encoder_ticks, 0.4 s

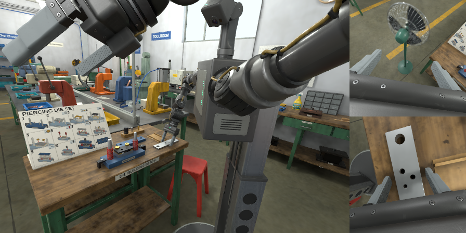R joints 60 82 -122 130 -10 -28 -122, 276 -363 18, 29 31 -91, 73 -68 0, 74. L joints 28 116 14 140 -65 4 -39, 409 449 531, 80 4 -60, -6 -99 -15, 110. Torso joints 795. Base. Camera 237 702 536, 0 -96 -29, -100 -1 6
2732,2977,656,3527,1939,1735,656,74,2364,3372,2211,3644,1304,2095,1609,110,795,0,0,2048

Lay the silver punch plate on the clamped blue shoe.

2732,2977,656,3526,1938,1735,657,44,2364,3373,2211,3644,1304,2095,1609,110,795,0,0,2048
